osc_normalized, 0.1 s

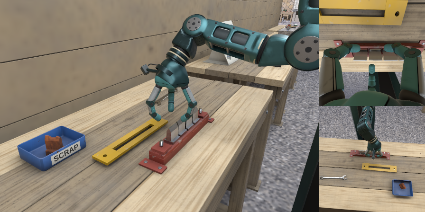R 357 -63 91, 0 0 -100, -81 -58 0, 66, tips 0 -40 148, 36 21 149, -36 21 148. Base. Camera 301 563 389, 13 -91 -40, -99 -15 1

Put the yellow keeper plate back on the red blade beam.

[0.113, 0.008, 0.016, 0.000, 0.000, 0.000, -0.27, 0.000, -0.021, 0.000, 0.025, 0.015, 0.003, -0.025, 0.015, 0.006, 0.000, 0.000, 0.000]
